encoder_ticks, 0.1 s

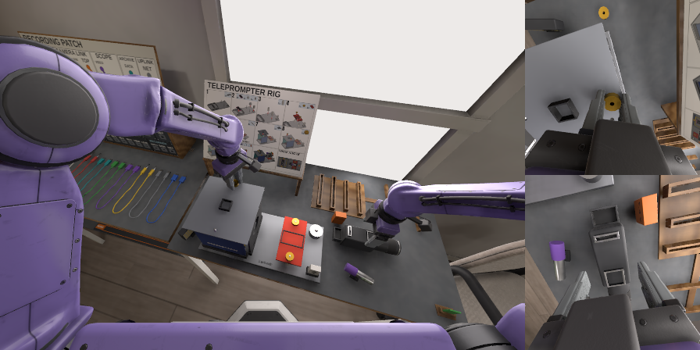R joints 149 51 -4 125 -66 -46 -25, 375 -356 913, 0 1 -100, 97 -25 -1, 76. L joints 142 -8 19 97 6 -52 87, 503 92 1015, 0 -1 -100, 75 -66 0, 25. Torso joints 820. Base. Head 0 52. Camera 126 -1 1529, 62 0 -78, 0 -100 0
3745,2625,2000,3466,1300,1523,1766,76,3659,1961,2260,3151,2116,1458,3037,25,820,0,0,2048,2048,2634

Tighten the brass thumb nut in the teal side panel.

3745,2625,2000,3466,1300,1524,1766,76,3625,2045,2327,3148,1967,1429,2749,0,820,0,0,2048,2048,2634
